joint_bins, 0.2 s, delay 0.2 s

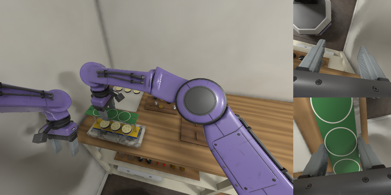R joints 121 -18 63 54 -14 -98 19, 480 156 1033, 0 0 -100, -96 29 0, 57. L joints 164 10 -4 123 5 -76 16, 334 310 982, -40 7 -91, 17 98 0, 64. Torso joints 725. Base. Head -3 43. Camera 133 -4 1447, 73 -4 -68, -5 -100 0

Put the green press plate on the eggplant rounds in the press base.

125 128 126 131 124 134 127 131 128 128 128 128 128 128 128 174 128 128 128 128 128 128
